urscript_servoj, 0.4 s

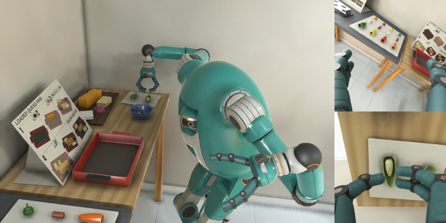R joints -47 52 67 124 -91 96 -163, 121 -562 72, 3 6 -100, 89 -45 0, 16, tips 0 -17 130, 12 16 131, -12 16 131. L joints -10 38 84 129 -69 86 -87, 271 476 254, 86 -35 -37, -19 -89 41, 126, tips 0 75 145, 12 -74 147, -12 -74 147. Torso joints 432. Base. Camera 699 1083 824, -35 -82 -45, -93 38 3
servoj([-0.8255, 0.9136, 1.1674, 2.1594, -1.5955, 1.6725, -2.8516]) # right
rq_move(222) # right
set_thumb([0.000, -0.017, 0.130]) # right
set_index([0.012, 0.016, 0.131]) # right
set_middle([-0.012, 0.016, 0.131]) # right
servoj([-0.1665, 0.6637, 1.4739, 2.2574, -1.2117, 1.5042, -1.5266]) # left
rq_move(0) # left
set_thumb([0.000, 0.075, 0.145]) # left
set_index([0.012, -0.074, 0.147]) # left
set_middle([-0.012, -0.074, 0.147]) # left
set_torso([0.432])
set_base([0.000, 0.000, 0.0000])

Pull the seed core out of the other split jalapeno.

servoj([-0.8417, 0.9080, 1.1536, 2.1606, -1.6575, 1.6603, -2.8647]) # right
set_thumb([0.000, -0.017, 0.129]) # right
set_index([0.012, 0.017, 0.131]) # right
set_base([0.000, 0.000, -0.0002])
